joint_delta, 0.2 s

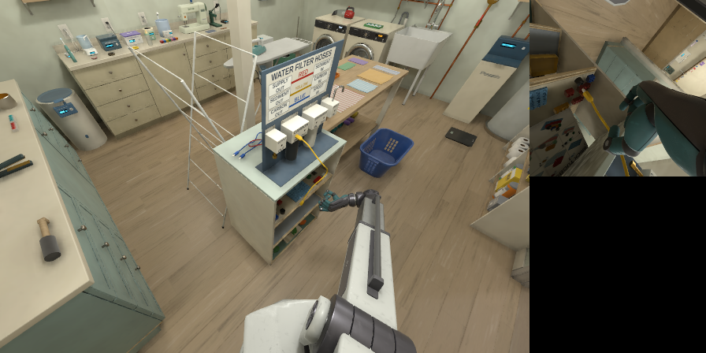R joints 31 64 210 64 -102 136, 646 -111 826, 69 71 -12, -70 63 -34, 15, tips 17 24 104, 17 72 105, 6 36 87, -8 32 78, -18 32 70. Torso joints 704. Base. Head 0 49. Camera 32 170 1682, 66 0 -75, 0 -100 0

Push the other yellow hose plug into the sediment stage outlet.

R500465511552518553501t500500500i500500500m500500500r500500500l500500500 B500500500 E500499
